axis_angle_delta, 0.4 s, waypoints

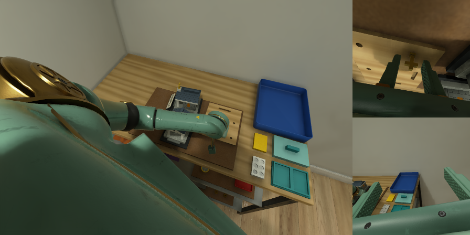R 357 -467 475, 79 61 -7, 61 -79 9, 110. L 454 202 45, 42 19 -89, -41 91 0, 37. Base. Head 46 55. Camera 81 52 669, 40 41 -82, 71 -70 0

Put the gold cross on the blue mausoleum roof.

left position: 0.0 0.0 -0.1; gripper: 1.2
base: 0.0 0.0 0.0
